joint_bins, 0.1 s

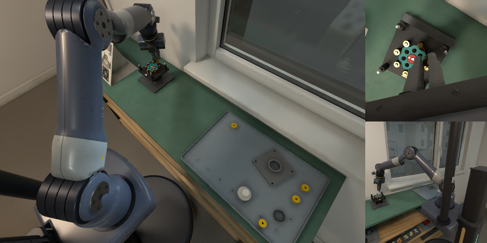R joints -35 58 51 2 59 -11, 589 375 150, 15 14 -98, 70 -71 1, 10. Torso joints 557. Base. Camera 207 -234 691, 32 40 -86, 70 -71 -7

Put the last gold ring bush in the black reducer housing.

128 128 128 128 128 128 0 128 128 128 128
